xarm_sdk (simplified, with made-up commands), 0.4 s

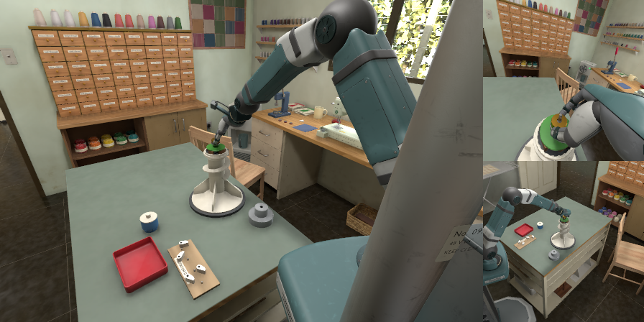R 676 270 281, 11 48 -87, 98 -21 1, 12, tips 15 27 124, 16 66 125, 6 43 67. Base. Camera -176 328 635, 87 -16 -46, -17 -99 2
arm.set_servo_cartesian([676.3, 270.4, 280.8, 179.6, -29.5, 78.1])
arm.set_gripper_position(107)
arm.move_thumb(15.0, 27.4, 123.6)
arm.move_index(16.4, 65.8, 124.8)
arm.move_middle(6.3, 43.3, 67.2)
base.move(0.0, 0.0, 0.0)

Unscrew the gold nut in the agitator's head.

arm.set_servo_cartesian([677.3, 273.5, 280.6, 179.5, -6.0, 104.2])
arm.set_gripper_position(0)
arm.move_thumb(20.1, 65.4, 106.5)
arm.move_index(21.8, 29.0, 106.2)
arm.move_middle(6.3, 44.3, 63.3)
